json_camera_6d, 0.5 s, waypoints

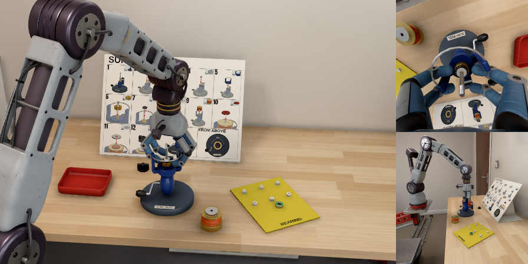R -75 75 1549, -2 87 50, -95 -17 27, 31, tips 19 -22 130, 18 24 131, -18 21 130, -18 -21 130. Camera 952, 1 -87 -50
{"arm": {"position": [-0.075, 0.075, 1.549], "rotation": [-0.321, 0.469, -0.822, -0.947, -0.175, 0.270], "gripper": 0.031, "thumb": [0.019, -0.022, 0.130], "index": [0.018, 0.024, 0.131], "middle": [-0.018, 0.021, 0.130], "ring": [-0.018, -0.021, 0.130]}}

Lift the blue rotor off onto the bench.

{"arm": {"position": [-0.075, 0.072, 1.547], "rotation": [-0.333, 0.466, -0.820, -0.943, -0.181, 0.280], "gripper": 0.039, "thumb": [0.019, -0.027, 0.130], "index": [0.018, 0.030, 0.131], "middle": [-0.018, 0.028, 0.131], "ring": [-0.018, -0.027, 0.131]}}
